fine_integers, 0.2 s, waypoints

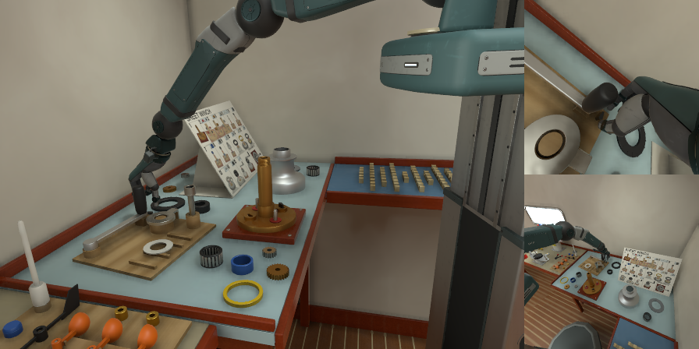R 696 -270 50, -13 6 -99, 90 -41 -14, 14, tips 15 26 125, 16 67 126, 6 43 74. Base. Camera 379 646 408, 0 -95 -30, -100 1 -4
69607,-26955,4967,-25388,-16405,1141,1411,1527,2626,12460,1554,6737,12588,637,4336,7378,0,0,0

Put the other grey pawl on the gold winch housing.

69575,-26712,2641,-25510,-16246,1158,1373,1564,2658,12457,1533,6733,12592,630,4286,7345,11,0,1
